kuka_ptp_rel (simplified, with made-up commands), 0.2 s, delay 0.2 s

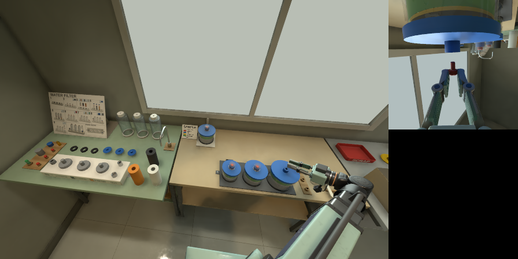R joints 50 83 45 45 73 -102 -101, 532 -236 171, 56 78 -26, -81 58 -1, 15. Torso joints 605. Base. Camera 38 181 801, 73 9 -67, 13 -99 0

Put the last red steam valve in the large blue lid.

PTP_REL {A1 0.08, A2 -1.26, A3 0.5, A4 0.5, A5 -0.25, A6 0.29, A7 -1.25}
GRIP(8.8)
